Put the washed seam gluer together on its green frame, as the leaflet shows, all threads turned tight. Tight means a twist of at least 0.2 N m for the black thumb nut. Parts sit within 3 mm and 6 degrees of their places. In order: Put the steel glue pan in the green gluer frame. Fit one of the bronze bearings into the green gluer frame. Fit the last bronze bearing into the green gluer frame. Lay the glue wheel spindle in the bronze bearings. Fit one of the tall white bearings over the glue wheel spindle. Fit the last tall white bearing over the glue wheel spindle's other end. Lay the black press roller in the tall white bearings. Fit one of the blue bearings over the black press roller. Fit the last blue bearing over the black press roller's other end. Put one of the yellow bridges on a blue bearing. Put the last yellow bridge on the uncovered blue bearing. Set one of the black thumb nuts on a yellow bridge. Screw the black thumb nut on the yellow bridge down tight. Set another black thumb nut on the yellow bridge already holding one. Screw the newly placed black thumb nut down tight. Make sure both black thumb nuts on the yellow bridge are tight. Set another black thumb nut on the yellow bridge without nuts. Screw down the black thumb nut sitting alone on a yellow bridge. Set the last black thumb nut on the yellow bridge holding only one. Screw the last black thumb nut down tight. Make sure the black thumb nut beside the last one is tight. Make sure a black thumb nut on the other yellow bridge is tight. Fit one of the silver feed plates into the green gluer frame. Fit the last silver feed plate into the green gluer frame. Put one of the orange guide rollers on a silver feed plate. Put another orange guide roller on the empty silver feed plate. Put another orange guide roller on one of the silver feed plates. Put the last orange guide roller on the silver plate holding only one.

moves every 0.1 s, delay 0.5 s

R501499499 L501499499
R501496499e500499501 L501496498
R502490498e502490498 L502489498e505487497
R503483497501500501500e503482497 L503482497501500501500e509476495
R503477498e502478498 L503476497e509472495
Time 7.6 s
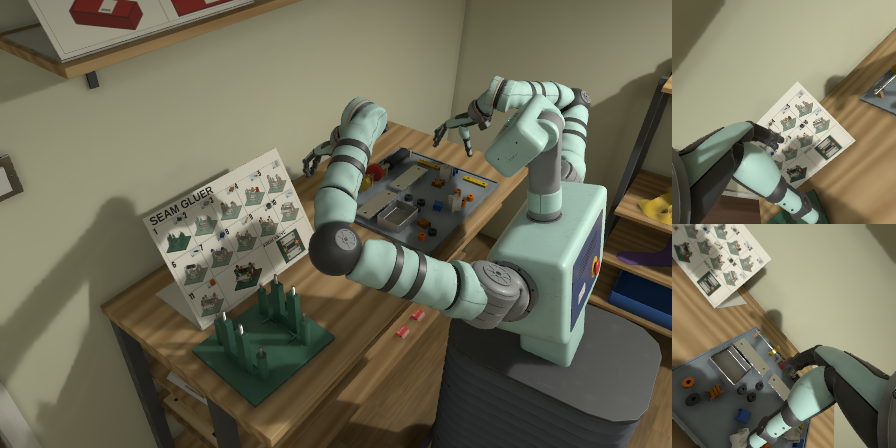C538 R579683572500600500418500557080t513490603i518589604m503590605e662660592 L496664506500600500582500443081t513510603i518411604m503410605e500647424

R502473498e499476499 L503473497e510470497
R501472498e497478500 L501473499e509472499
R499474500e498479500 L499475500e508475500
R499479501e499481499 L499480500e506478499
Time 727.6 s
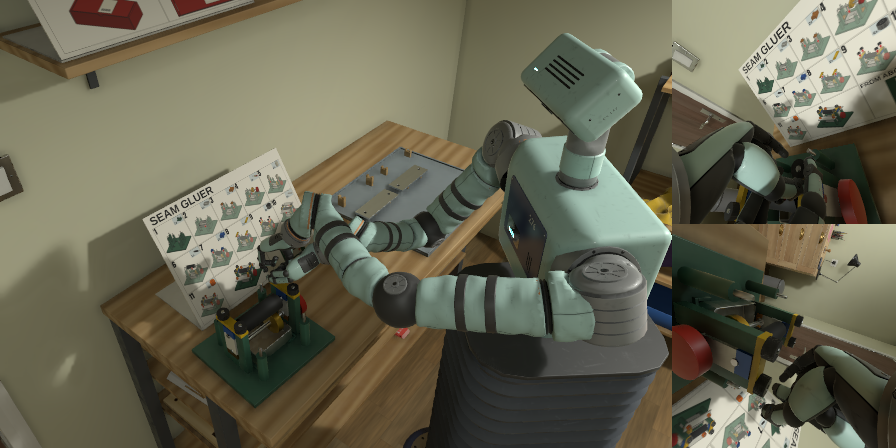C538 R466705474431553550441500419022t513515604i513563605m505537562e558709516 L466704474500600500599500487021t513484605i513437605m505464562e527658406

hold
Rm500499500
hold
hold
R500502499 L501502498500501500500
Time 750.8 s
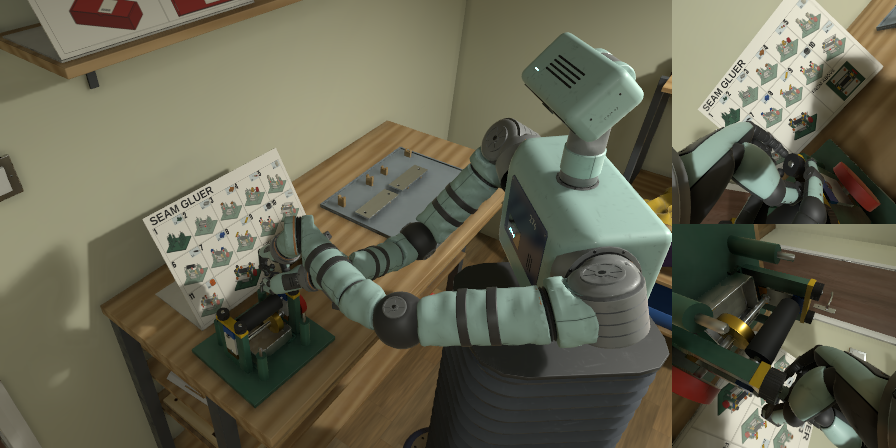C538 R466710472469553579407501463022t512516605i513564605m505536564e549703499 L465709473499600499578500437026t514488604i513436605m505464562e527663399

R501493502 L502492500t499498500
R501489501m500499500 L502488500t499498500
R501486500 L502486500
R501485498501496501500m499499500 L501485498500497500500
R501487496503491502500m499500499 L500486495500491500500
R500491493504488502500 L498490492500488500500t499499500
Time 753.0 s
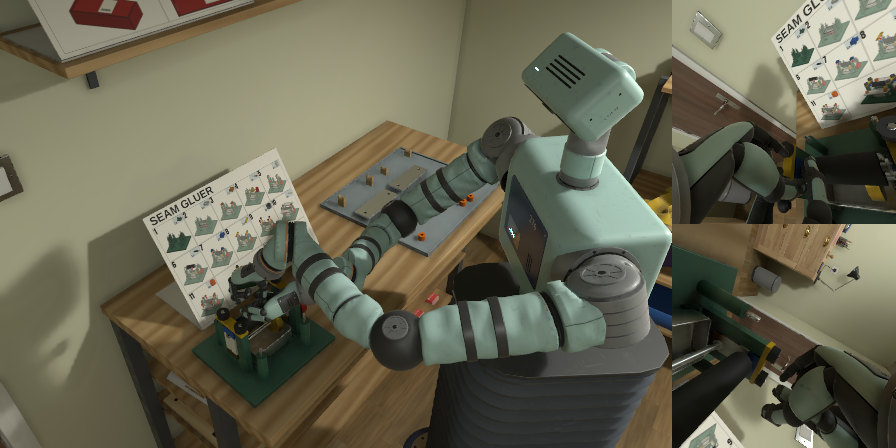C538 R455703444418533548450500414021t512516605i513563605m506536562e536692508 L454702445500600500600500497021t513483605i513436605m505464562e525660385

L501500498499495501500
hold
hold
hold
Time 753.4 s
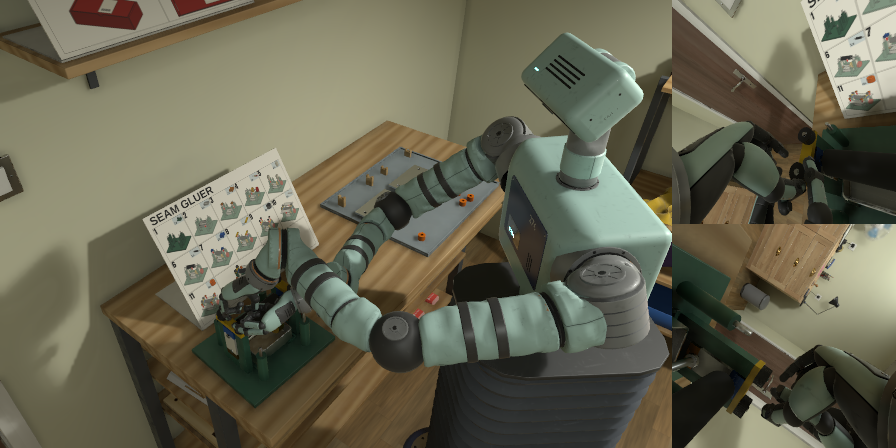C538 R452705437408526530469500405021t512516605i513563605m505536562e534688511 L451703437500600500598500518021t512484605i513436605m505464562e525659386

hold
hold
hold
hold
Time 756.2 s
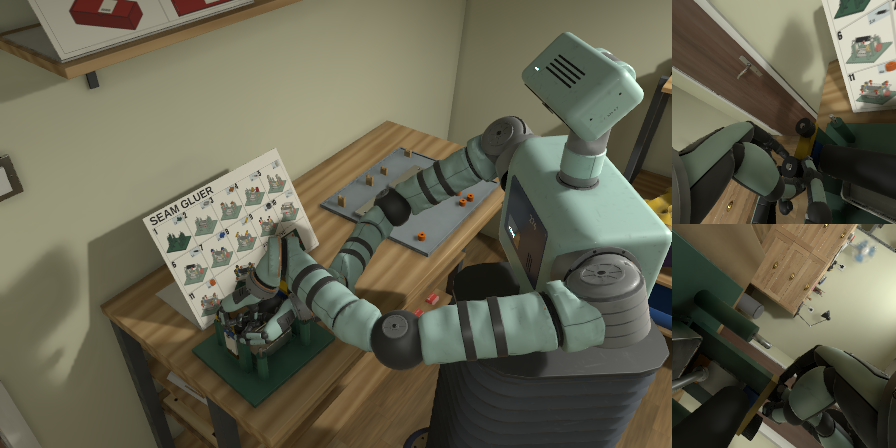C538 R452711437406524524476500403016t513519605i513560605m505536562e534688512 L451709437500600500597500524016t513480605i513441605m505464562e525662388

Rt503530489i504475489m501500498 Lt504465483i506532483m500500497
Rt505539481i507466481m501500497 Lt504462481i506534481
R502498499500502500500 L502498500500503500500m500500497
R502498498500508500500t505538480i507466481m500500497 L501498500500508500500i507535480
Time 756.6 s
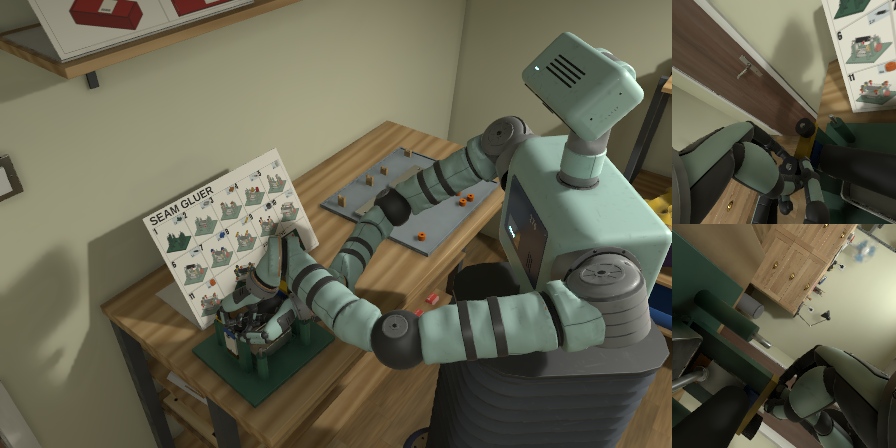C538 R452711437406524524476500403013t513521604i513557606m505536562e534688512 L451709437500600500597500524012t513479605i513444606m505464562e525662388

R501498498500512500500 L501498499500512500500m500500497
R501498498500513501500m500500497 L502498499500513500500
R501498498500513501500 L502498500500513500500
R502498498500513500500 L501498501500513500500m500500498
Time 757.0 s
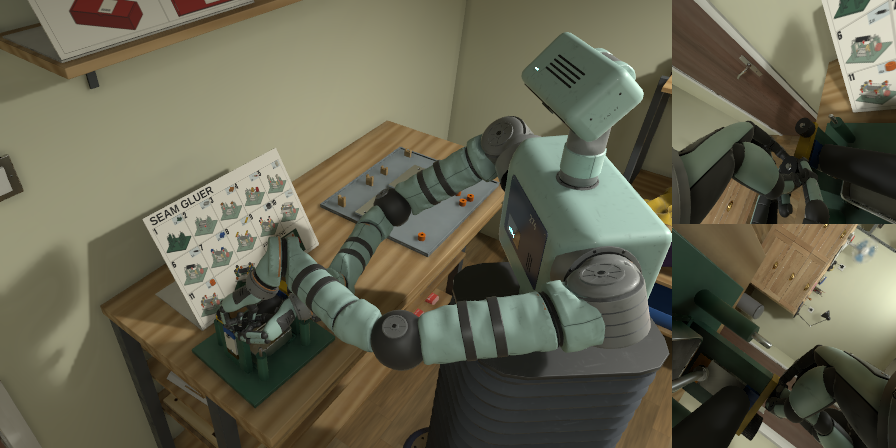C538 R451711437406524525475500403009t513524604i513554605m506536559e534689511 L451709437500600500597500523009t513476604i513445605m505464559e525662387

R502498497500513500500m500500498 L502498501501513500500
R502498497500513500500 L502498501501513500500
R503498497500513500500 L502498501500513500500t498463481m500499498
R503498496500513500500m500501498 L502498502500513500500
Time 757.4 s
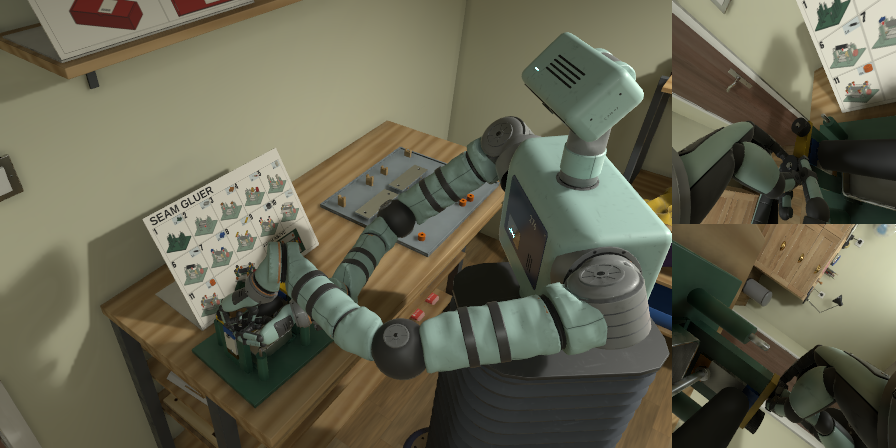C538 R451711437411524539459500409009t512524604i513554605m506536557e536691505 L451709437500600499600500507009t516476604i513446605m505464556e526662384

R503498496500511500500 L502498502500511500500
hold
Lt497464481
hold
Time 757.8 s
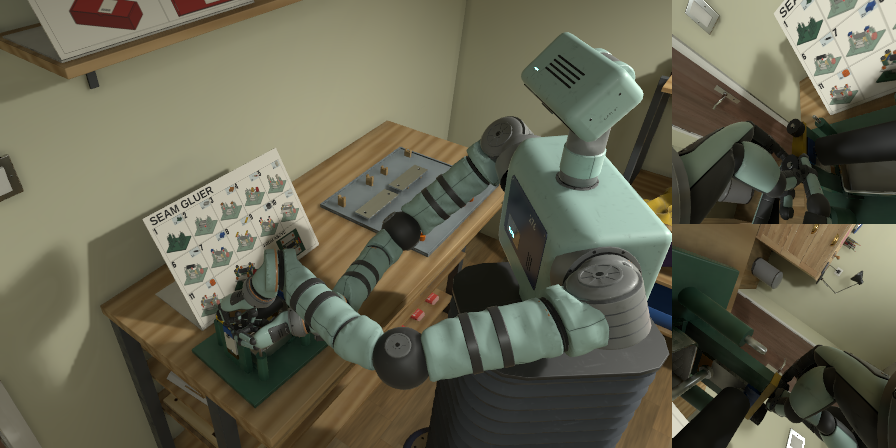C538 R451711437422524557441500419008t512524604i513554605m506537554e539693492 L451709436500600500599500486009t519476604i513445605m505463554e526663379

Rt506534482
R502498498
hold
Lt496464481i507535479
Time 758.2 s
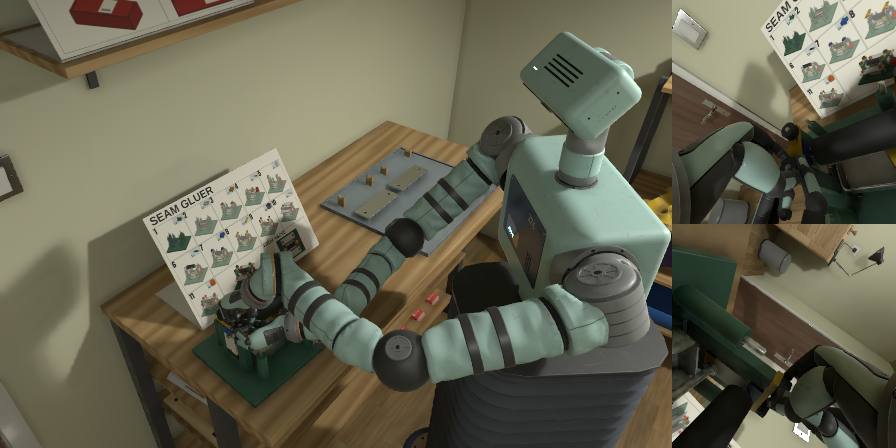C538 R450711438427524564434500425006t512527603i513553605m506538553e539692487 L451709437500600499597500476009t518476604i513446605m505463553e526663378

hold
R501498499
hold
hold
hold
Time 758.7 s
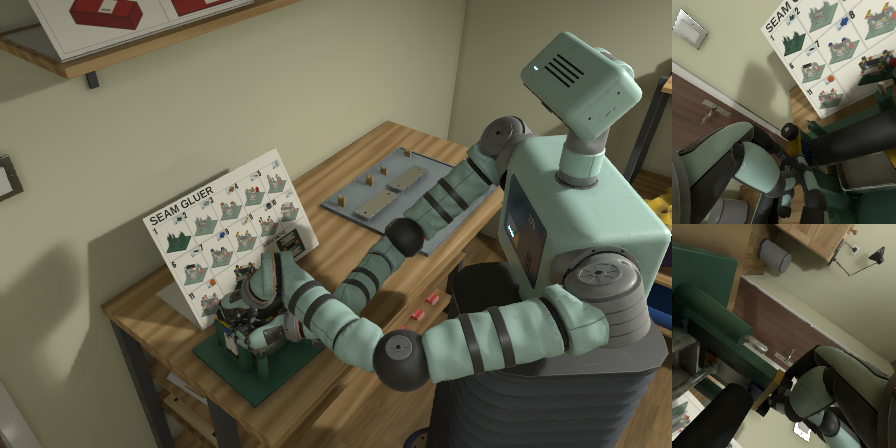C538 R450711438427524564434500425005t512528603i513553604m506538552e539692487 L451709438500600500597500476009t517475604i513446605m505463553e526663379

R501498499
Lt495465481
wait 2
Rt505526488i506473486 Lt497471487i505530485
Rt502511497i502489497 Lt497488496i502512496
Rt500499500i500501500 Lt500501500i500499500
Ri500501500
Rt500500499i500501500 Lt499502500i500499500
Rt500500499i500501500 Lt498502500i500499500
Rt500495500i500504500m500500501 Lt498506500i500496500m500500501
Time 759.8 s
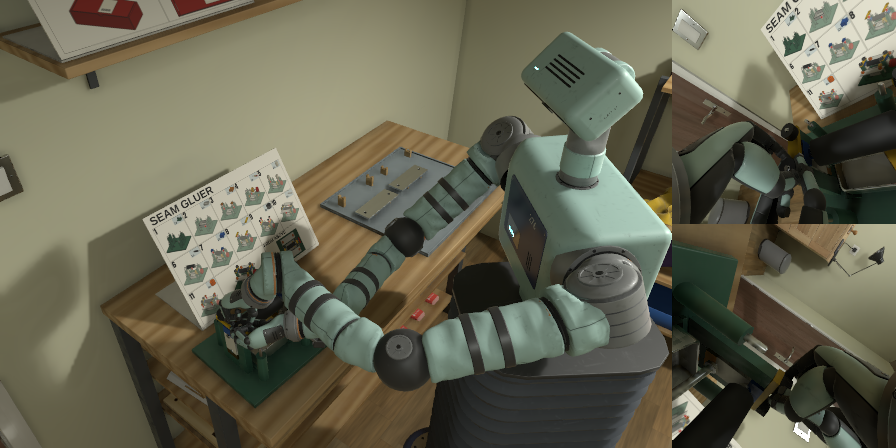C538 R450711438427524564434500425005t512528603i513553604m506538552e539692487 L451709438500600500597500477009t516475604i513446605m505463553e526663379

Rt500491501i500509500m500500504 Lt496509500i500492500m500501505
Rt501490501i500508500m500499505 Lt495509500m500502506
Rt501495501i500504500m499499509 Lt494507500i500497500m500501506
Ri500499500m499500506 Lt497502500i500501500m500500505
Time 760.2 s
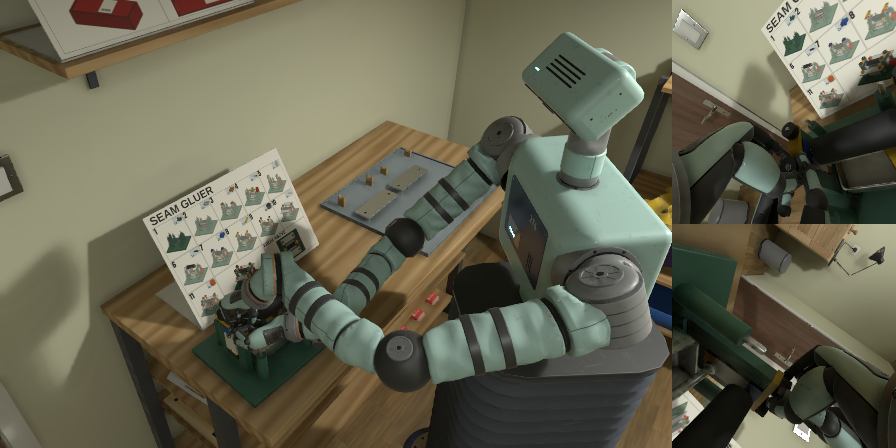C538 R450711438427524564434500425010t512524603i513556605m506538552e539692487 L451709437500600500597500476013t518478604i513442605m505463553e526663379

Lt498500500
Ri500499500m500500504 Lt498498500m500499502
hold
Rm500499503
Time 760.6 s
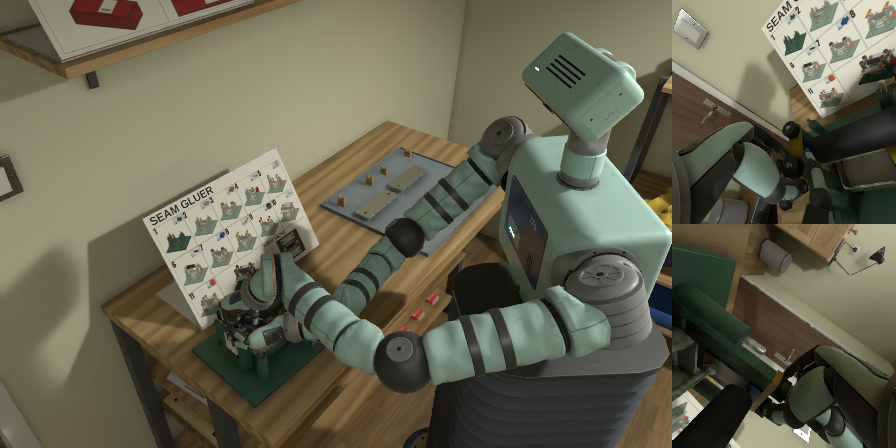C538 R450711438427524564434500425023t513515604i513564605m506537558e539692487 L451709437500600500597500476024t514486604i513435605m505464559e526663378

R502499501
R504498498t500504500i500496500m500499499 Lt498499500i500501500
R506498494t500501500i500499500m500499499e498497498 L501498499
R505498496500494500500e494497511 L501498499500494500500
R503498500500487500500e493499526 L501498500500488500500
R503498503500484500500t500499500i500501500 L502498502500485500500
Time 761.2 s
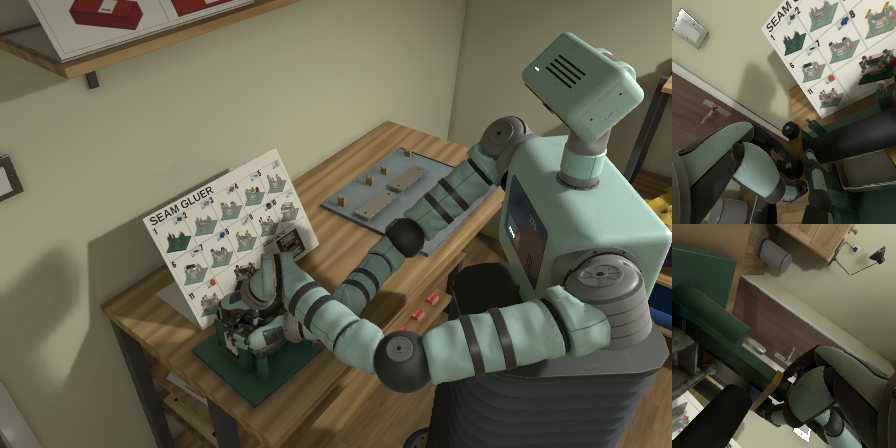C538 R450711438428524565433500425022t513515604i513563605m505537563e539692487 L451709437500600500597500476022t514485605i513437605m505463562e526663379

R503498504500484500500 L502498502500484500500t501500500
R502498503499484500500 L502499501500484500500
R502498503500484500500 L501499500500484501500
R502498502500484500500 L501498499500484501500
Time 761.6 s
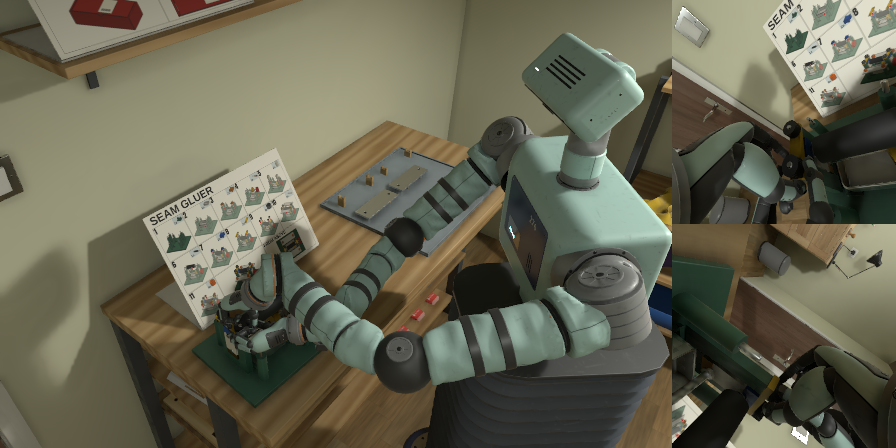C538 R451711436425524562436500423019t513517604i513562605m505536562e538691489 L451709436500600500598500480021t512484605i513437605m505463562e526663379

R501498502500485501500 L502498499500485500500
R501499502500490500500 L502498501500491500500
hold
hold
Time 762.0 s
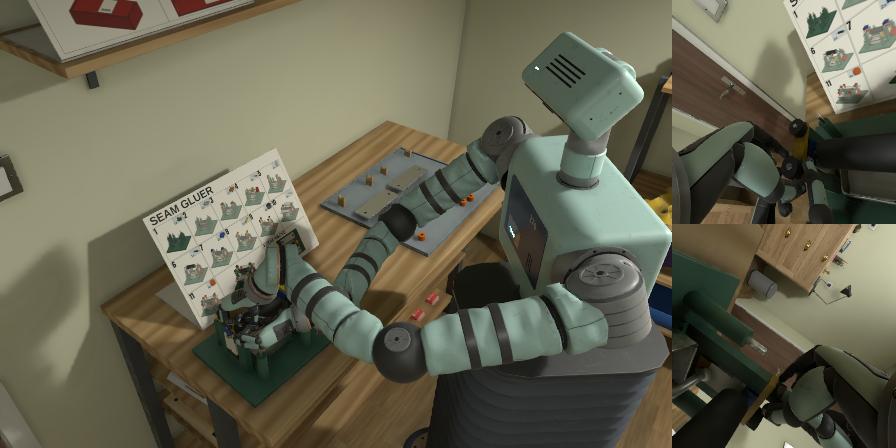C538 R452711436413524542456500410020t513516604i513562605m505536562e536691502 L451709437500600500600500504021t512484605i513437605m505463562e526663383

Rt500502500i500499500 Lt500498500i500502500
Rt500505500i500496500 Lt500495500i500505500
hold
Rt500504500i500496500 Lt500495500i500505500
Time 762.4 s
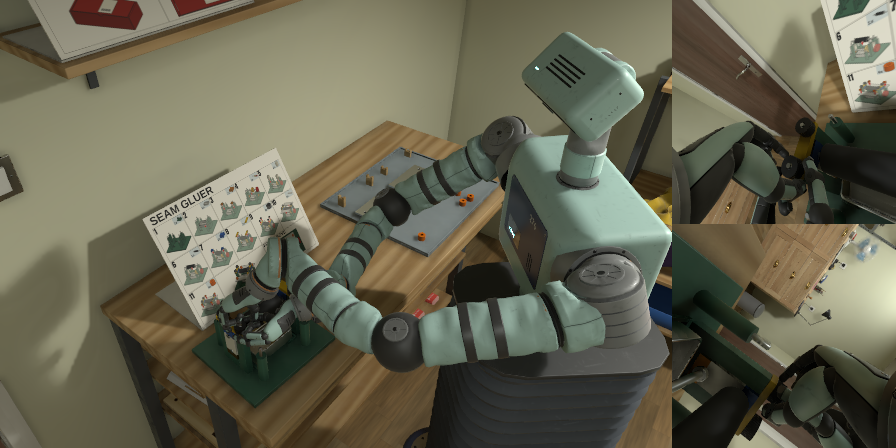C538 R452711437406524523476500403021t513516604i513563605m505536562e534688512 L451709437500600500597500524021t513484605i513437605m505463562e526662388

Rt500504500i500496500 Lt500496500i500505500
Rt500504500i500496500 Lt500496500i500505500
Rt500499500i500496500 Lt500494499i500506499
Rt500505499i500495499 Lt502480493i503520492m500500498
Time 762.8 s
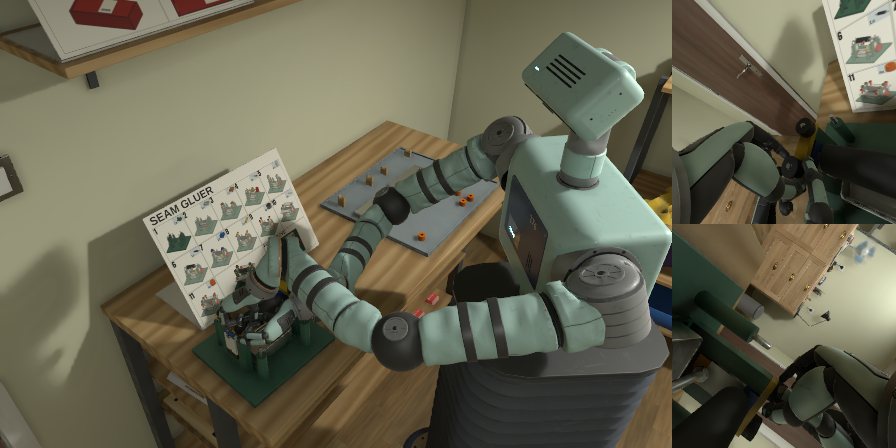C538 R452711437406524523476500403018t513518604i513561605m505536562e534688512 L451709437500600500597500524018t513482605i513439605m505463562e526662388

Rt502521493i503481493m500500498 Lt504467485i506532484m500500497
Rt504534485i505470485m500500497 Lt505463481i507535480
Rt505537481i506466481 Lt504462481i507535480m500500497
R502498499500505500500t505537481m500500497 L501498499500505500500
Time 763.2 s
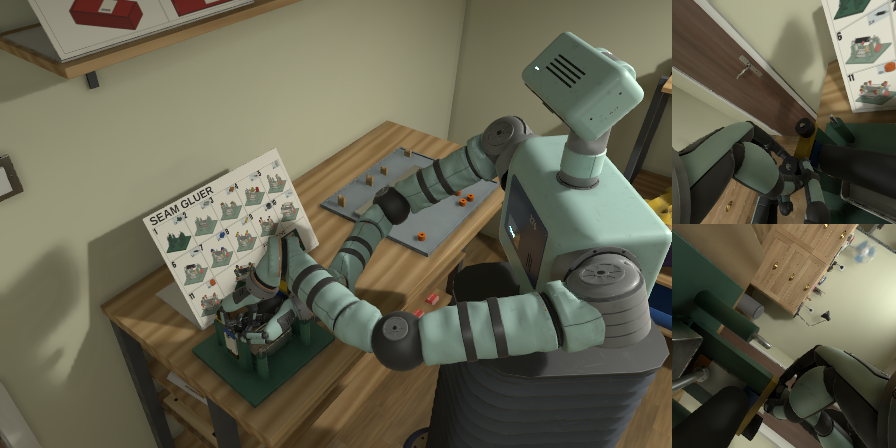C538 R452711437406524523476500403013t513521605i513556606m505536562e534688512 L451709437500600500597500524012t513478605i513444606m505463562e526662388

R502498498500510500500 L501498499500510500500m500500497
R501498497500512501500m500500497 L501498499500512500500t504463480
R501498497500513501500 L501498499500513500500
R501498498500513500500m500500497 L501498500500513500500m500500498
R501498498500514500500 L501498500500513500500
R501498498500514500500 L501498501500513500500
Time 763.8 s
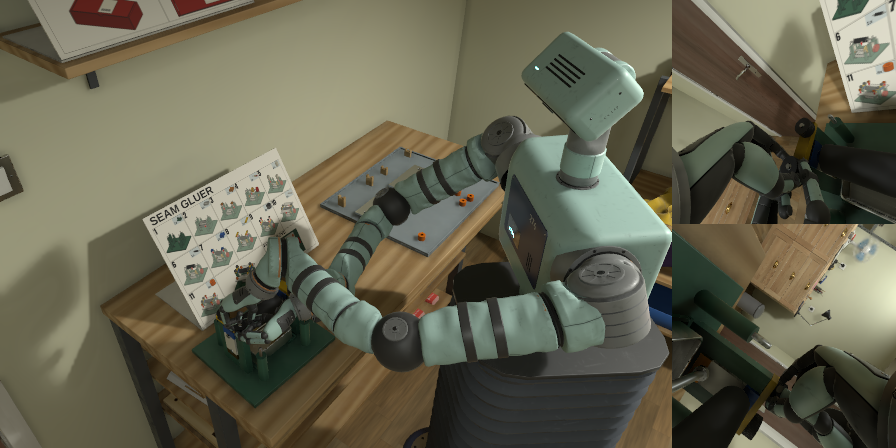C538 R452711437407524526473500404009t513524604i514555605m505536559e534688511 L451709437500600500598500521009t513476604i513446605m505463558e526663387

R502498497500514500500m500501498 L501498501500513500500t498464481m500499498
R503498497500514500500 L502498501500513500500
R503498497500513500500 L502498502501513500500
R503498497501508500500 L502498502501509500500
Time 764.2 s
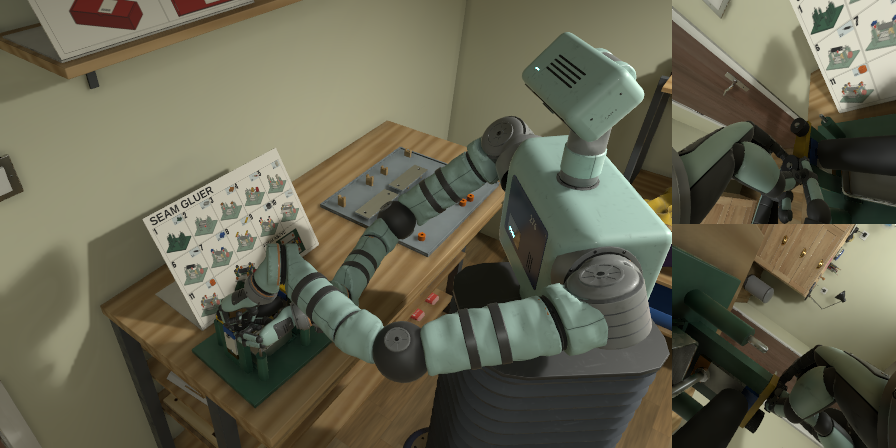C538 R451711436413524542456500410010t513522605i514553604m505536556e536691502 L451709437500600500600500503009t517476604i513446605m505463556e526663383

Lt496464481i507536479
R503498500500501500500t506539479i505469483
hold
R503498499500501500500
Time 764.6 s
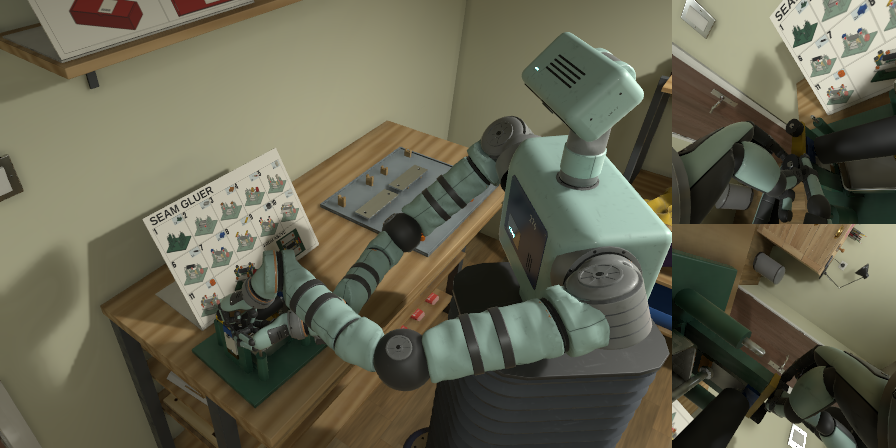C538 R451711437424524560438500422010t512523604i514553604m505537553e539692488 L451709436500600499598500482009t519476604i513446605m505462553e526663379

R502498499500505500500e498494490 L502498504500505500500
R502498499500508500500e496488483 L502498504500509500500
R502498498500510500500e496485479 L502498504500511500500t495464481
R501498498500511500500 L502498504501511500500
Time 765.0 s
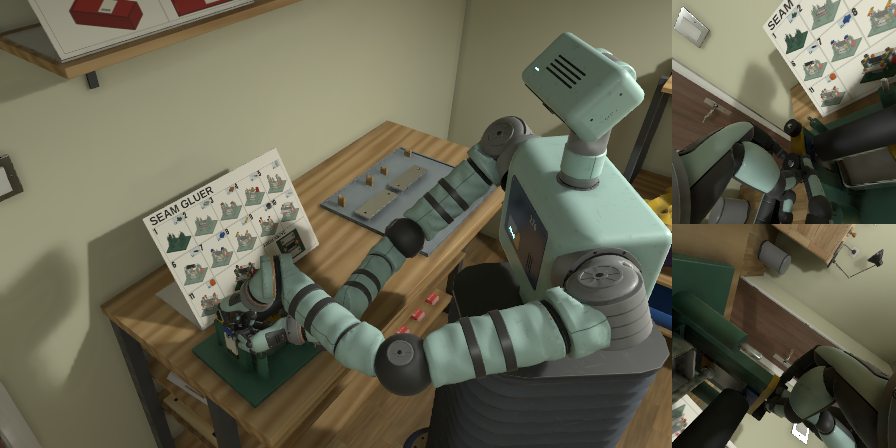C538 R451711436427524564434500425010t512523604i514554604m505537553e539691487 L451709436500600500597500477009t518475604i513446605m505462553e526663378

R501499499500510500500e497482474 L502498504501511500500
R502498499500510499500 L502498503500510500500
R502498499500507499500t507538480i505469484 L502498502500507500500
R503498500500503500500
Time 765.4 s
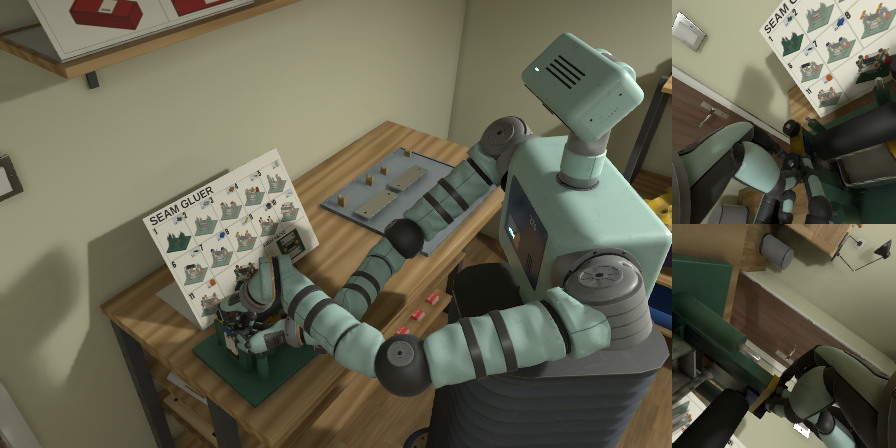C538 R451711436432524570428500430010t512523605i514553604m505537553e538688482 L450709436500600499595500469009t518475604i513446605m505462553e527663377

hold
R502498501 Lt495464481i507537478
hold
Rt506533485i504475488 Lt497470486i506531484
